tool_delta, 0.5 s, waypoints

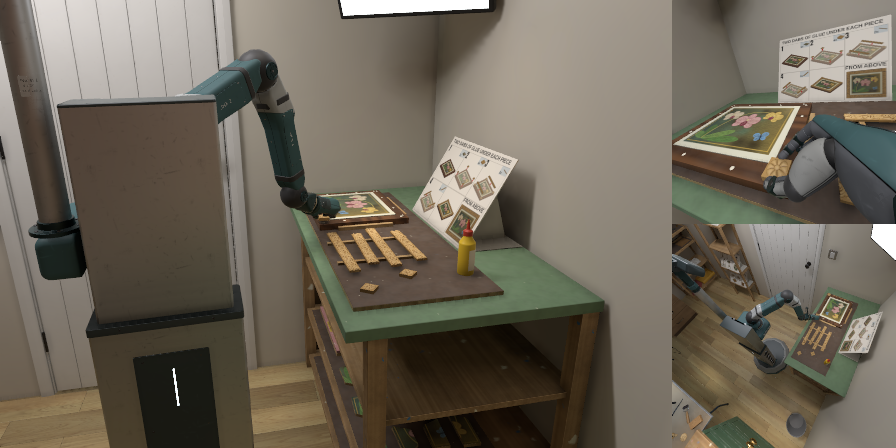R -45 504 1562, -15 64 75, 98 1 20, 18, tips 16 23 124, 15 67 126, 7 45 63. Base. Camera 562, 0 32 95, 100 1 0

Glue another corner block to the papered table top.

R492500507500499498485t500509498i501492498m500500501 B500500500
